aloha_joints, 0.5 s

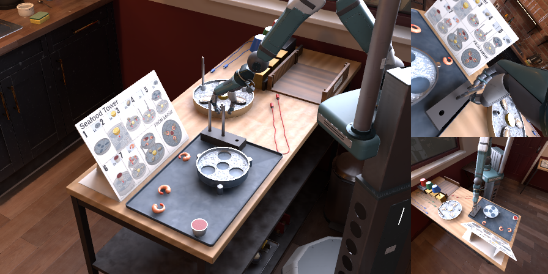R joints -51 31 119 -7 0, 379 424 1005, 0 0 -100, 63 78 0, 24, tips 15 27 125, 24 66 126, 7 67 125. Torso joints 744. Base. Camera -990 1106 2016, 73 -33 -60, -41 -91 -1
[-0.896, 0.537, 2.075, -0.114, 0.005, 0.25, 0.015, 0.027, 0.125, 0.024, 0.066, 0.126, 0.007, 0.067, 0.125, 0.744, 0.000, 0.000, 0.000]

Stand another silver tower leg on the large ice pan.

[-0.897, 0.536, 2.075, -0.114, 0.005, 0.04, 0.015, 0.037, 0.125, 0.024, 0.054, 0.126, 0.007, 0.057, 0.125, 0.745, 0.000, 0.000, 0.000]
